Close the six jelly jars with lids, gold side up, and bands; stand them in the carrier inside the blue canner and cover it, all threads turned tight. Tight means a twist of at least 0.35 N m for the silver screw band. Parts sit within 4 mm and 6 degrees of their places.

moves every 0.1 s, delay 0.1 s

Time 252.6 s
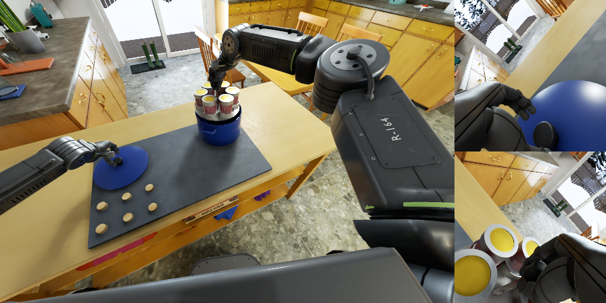C552 R490581394500600500440501580002t515533603i520550604m505546604r491536547l482535543e551533316 L388624341495600505527507404046t513490605i520432605m505431605r492466556l482467551e373568244

hold
hold
hold
hold
R502491495
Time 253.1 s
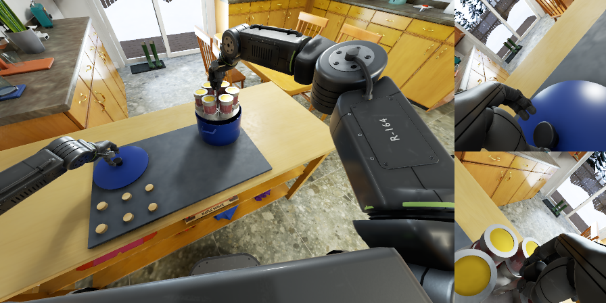C552 R490581394500600500440500580002t515533603i520550604m505546604r491536547l482535543e551533316 L388624341495600505527507404046t513490605i520432605m505431605r492466556l482467551e373568244

R502491494
hold
hold
hold
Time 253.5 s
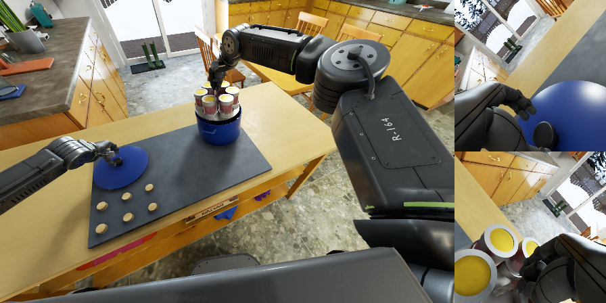C552 R490581393500600500440500580002t515534603i520550604m505546604r491536547l482535543e551533316 L388624341495600505527507404046t513490605i520432605m505431605r492466556l482467551e373568244

hold
R503495497e495501501
R504500498t501520490i498489496m500491495e496504501
R504506498500499500500e496508502
R503512498e497511501
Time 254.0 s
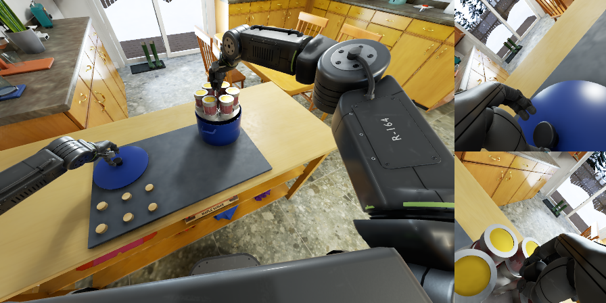C552 R491582394500600500440500580002t515533603i521550604m505547604r491536547l482535543e552534316 L388624341495600505527507404046t513490605i520432605m505431605r492466556l482467551e373568244

R503521497500498500500t500519491m500492495e497515503
R502529496e497519504
R501538495500497501500i497490496e497521503
R501544495t500518491
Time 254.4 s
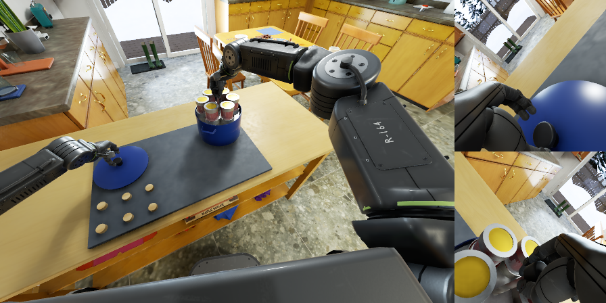C552 R491592394501600500438501578002t515533603i521550605m505547604r491536547l482535543e552538317 L388624341495600505527507404046t513490605i520432605m505431605r492466556l482467551e373568244

R501547495
R501547495
R501542495
R501534495
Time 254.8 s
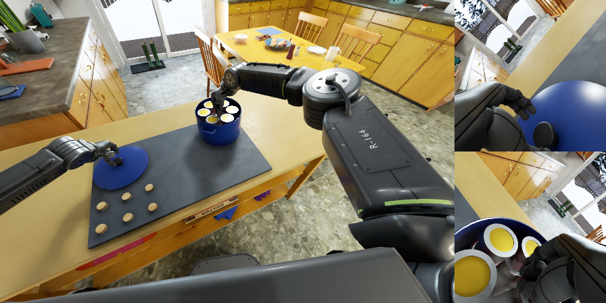C552 R491609393500600500437500578003t515533603i520550604m505547604r491536547l482535543e551547317 L388624341495600505527507404046t513490605i520432605m505431605r492466556l482467551e373568244

R501522495
R501517495t500514494i498492497m499494497
R500508495500499500500t500505498i499497499m500498499 L501501498
Rt500499500i500501500m500501500 L501506498
